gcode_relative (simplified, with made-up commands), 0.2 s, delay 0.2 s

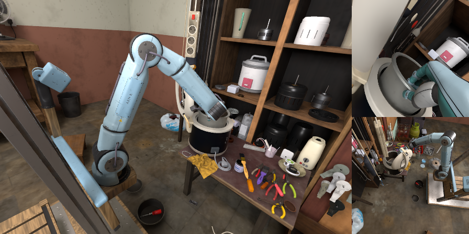R 862 -166 636, 38 20 -90, 76 49 43, 0, tips 17 40 124, 22 55 125, 6 50 125, -12 52 122, -25 57 109. Camera 84 -601 1078, 66 59 -46, 69 -72 7

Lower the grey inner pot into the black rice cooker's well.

G91 G1 X0.5 Y0.4 Z-3.8 A-0.2 B0.3 C0.0 S0.0
